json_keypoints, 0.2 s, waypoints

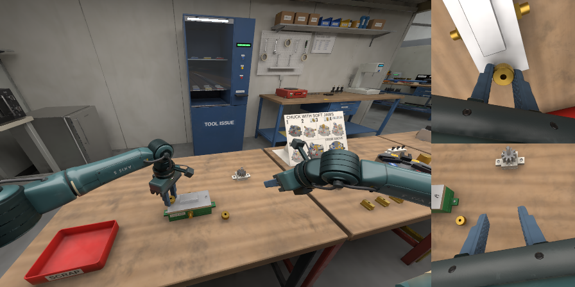R 436 -286 170, 65 15 -74, 22 -98 0, 44. L 523 66 75, -1 0 -100, -85 53 0, 28. Base. Camera 118 -19 506, 87 -19 -46, -21 -98 0
{"right": {"points": [357.6, -303.9, 259.2, 429.2, -254.9, 170.4, 443.1, -317.0, 170.1]}, "left": {"points": [524.1, 66.1, 194.7, 502.8, 78.4, 74.8, 544.0, 52.9, 74.6]}, "base": [0.0, 0.0, 0.000]}

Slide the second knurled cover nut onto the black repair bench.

{"right": {"points": [358.0, -304.6, 259.4, 429.1, -255.5, 170.2, 443.4, -317.5, 170.1]}, "left": {"points": [524.9, 64.4, 194.4, 513.3, 64.4, 74.5, 533.6, 62.9, 74.3]}, "base": [0.1, -0.1, 0.000]}
